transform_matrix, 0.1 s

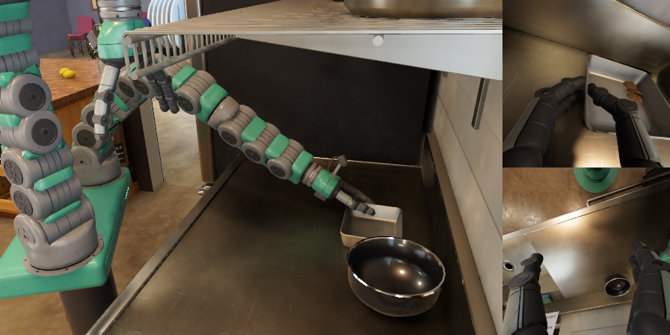R 314 -450 1262, 0 0 -100, 64 76 0, 126, tips 0 -75 146, 12 74 147, -12 74 147. L 804 -307 936, 74 -53 -42, -45 -85 28, 1, tips 0 8 146, 12 -8 147, -12 -12 147. Camera 404 -1084 1448, 13 90 -42, 99 -16 -4
right matrix: -0.764 0.645 0.002 0.314 0.645 0.764 -0.004 -0.450 -0.004 -0.002 -1.000 1.262; gripper: 0.126; thumb: 0.000 -0.075 0.146; index: 0.012 0.074 0.147; middle: -0.012 0.074 0.147
left matrix: 0.503 -0.446 0.740 0.804 0.019 -0.851 -0.525 -0.307 0.864 0.278 -0.420 0.936; gripper: 0.001; thumb: 0.000 0.008 0.146; index: 0.012 -0.008 0.147; middle: -0.012 -0.012 0.147

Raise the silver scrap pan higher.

left gripper: 0.000; thumb: 0.000 -0.015 0.132; index: 0.012 0.011 0.137; middle: -0.012 0.008 0.138
